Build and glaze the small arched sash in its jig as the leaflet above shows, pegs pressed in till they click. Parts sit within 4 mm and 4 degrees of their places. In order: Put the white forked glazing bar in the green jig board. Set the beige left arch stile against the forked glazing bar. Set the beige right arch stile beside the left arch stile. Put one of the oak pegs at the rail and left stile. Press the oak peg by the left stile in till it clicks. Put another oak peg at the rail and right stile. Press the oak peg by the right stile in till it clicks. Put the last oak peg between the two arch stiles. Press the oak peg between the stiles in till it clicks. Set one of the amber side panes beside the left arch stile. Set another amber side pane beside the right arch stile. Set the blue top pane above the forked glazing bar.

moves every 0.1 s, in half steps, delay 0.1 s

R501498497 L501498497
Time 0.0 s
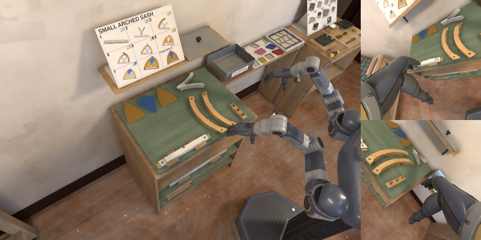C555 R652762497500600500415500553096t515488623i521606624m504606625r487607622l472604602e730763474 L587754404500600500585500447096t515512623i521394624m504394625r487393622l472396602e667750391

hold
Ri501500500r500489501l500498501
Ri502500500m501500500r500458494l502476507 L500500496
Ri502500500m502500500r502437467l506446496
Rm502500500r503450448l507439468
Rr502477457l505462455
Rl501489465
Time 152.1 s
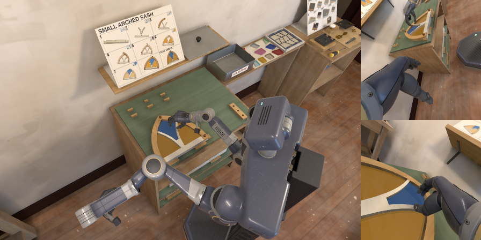C555 R507811456463593508409462520030t515524625i524569625m506569625r490540566l478539560e603805403 L442794332500600500463500407096t515512623i521394624m504394625r487393622l472396602e489725348

R512484497
hold
hold
hold
R508480492t500492500i500509500m500508500
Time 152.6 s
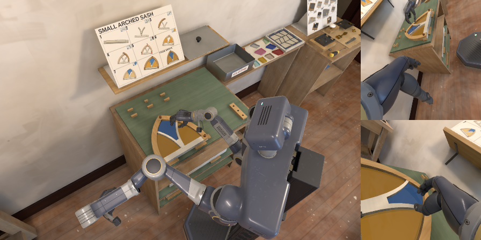C555 R509808455463593508409463520030t515525625i524569625m506569625r490540566l478539560e604805403 L442794332500600500463500407096t515512623i521394624m504394625r487393622l472396602e489725348

R514460483t500483500i500517500m500517500
R522450471t500481500i500519500m500518500
R528450459i500512500
R534450452
R538452448
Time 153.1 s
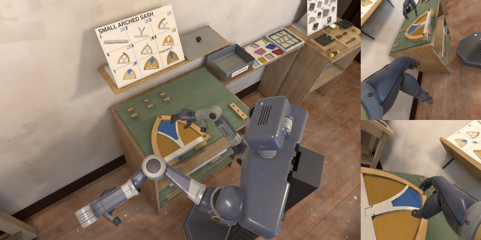C555 R514797448463593508410462520068t515505625i524589625m506588626r490540566l478539560e605805403 L442794332500600500463500407096t515512623i521394624m504394625r487393622l472396602e489725348

R538456448
R534460452
R526468464
R520478476
R510488487
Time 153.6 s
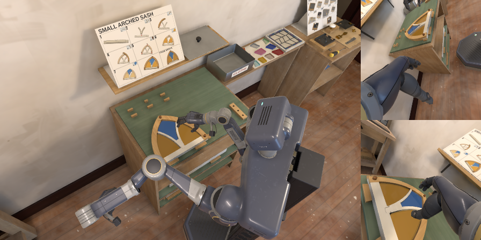C555 R523786436463593508410462520070t515504625i524589625m506589626r490540566l478539560e611804402 L442794332500600500463500407096t515512623i521394624m504394625r487393622l472396602e489725348

hold
hold
hold
hold
hold
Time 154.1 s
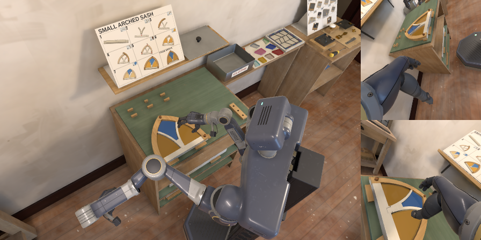C555 R523785435463593508409463520070t515504625i524589625m506589626r490540566l478539560e611804402 L442794332500600500463500407096t515512623i521394624m504394625r487393622l472396602e489725348

hold
hold
hold
hold
hold
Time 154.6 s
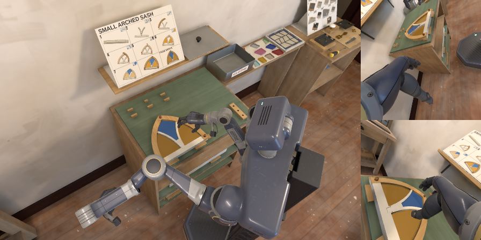C555 R523785435463593508409463520070t515504625i524589625m506589626r490540566l478539560e611804402 L442794332500600500463500407096t515512623i521394624m504394625r487393622l472396602e489725348

done
